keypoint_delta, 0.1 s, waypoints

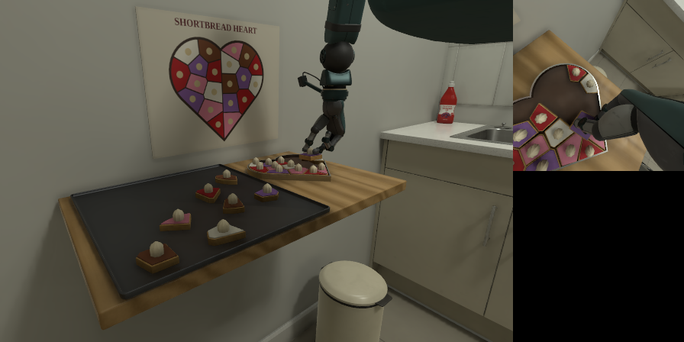R 156 179 738, -50 80 -33, 67 60 43, 0, tips 47 36 122, 20 43 118, 5 40 64. Base. Camera 234, 0 30 96, 100 1 0

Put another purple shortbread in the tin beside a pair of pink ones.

R499511501500500499500500500t497501500i500500500m500500500 B500500500
